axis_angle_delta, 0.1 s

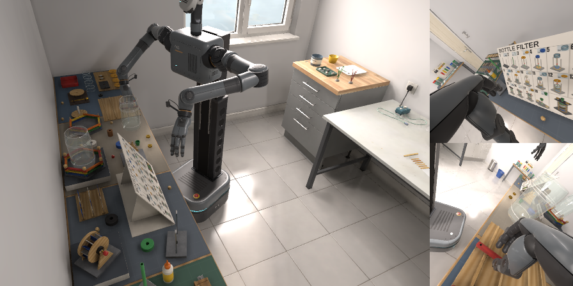R 230 -435 43, 1 -1 -100, 48 88 -1, 20, tips 16 28 123, 25 65 125, 6 65 125, -13 40 66. L 543 341 271, 0 1 -100, -87 -50 0, 96, tips 17 13 122, 29 -106 123, 6 -107 125, -18 -107 121. Base. Camera 1332 1135 1143, -64 -47 -61, -63 78 6

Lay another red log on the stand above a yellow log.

right position: 0.1 0.0 -0.2; gripper: 2.1; thumb: 0.0 0.0 0.0; index: 0.0 0.0 0.0; middle: 0.0 0.0 0.0; ring: 0.0 0.0 -0.1
left position: 0.0 0.0 0.0
base: 0.0 0.0 0.0
